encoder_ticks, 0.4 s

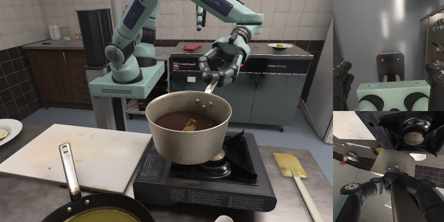R joints 10 33 -7 83 -113 114 -15, 514 -650 1160, -42 -80 -44, 91 -36 -21, 0, tips 0 -9 174, 15 0 167, -15 4 173. L joints -42 18 -2 95 -44 97 104, 443 14 1237, 0 0 -100, 0 -100 0, 152, tips 0 92 177, 15 -91 178, -15 -91 178. Torso joints 542. Camera 508 -1233 1356, -19 87 -46, 98 20 -3
2160,2427,1972,2991,760,3348,1873,0,0,-9,174,15,0,167,-15,4,173,1572,2248,2023,3126,1543,3155,3233,152,0,92,177,15,-91,178,-15,-91,178,542

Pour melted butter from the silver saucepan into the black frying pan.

2242,2303,1983,3145,760,3198,1947,0,0,-3,172,15,-16,154,-15,2,172,1572,2246,2023,3129,1543,3153,3233,152,0,92,177,15,-91,178,-15,-91,178,542
